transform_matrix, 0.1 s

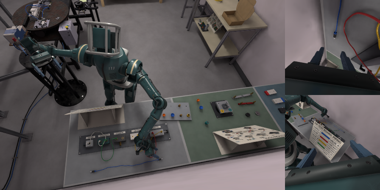R 331 -262 1361, 35 74 -58, 93 -19 32, 110. L 502 575 958, 3 72 -69, -83 -37 -41, 54. Base. Camera 665 489 2099, -46 -15 -88, -36 93 3
right matrix: -0.129 0.927 0.351 0.331 0.647 -0.190 0.739 -0.262 0.752 0.322 -0.575 1.361; gripper: 0.110
left matrix: 0.553 -0.833 0.030 0.502 -0.591 -0.366 0.719 0.575 -0.588 -0.415 -0.695 0.958; gripper: 0.054
base: 0.000 0.000 0.000

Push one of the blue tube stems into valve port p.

right matrix: -0.129 0.928 0.351 0.331 0.647 -0.189 0.739 -0.262 0.752 0.322 -0.575 1.361
left matrix: 0.342 -0.939 -0.019 0.512 -0.659 -0.255 0.707 0.592 -0.669 -0.229 -0.707 0.951
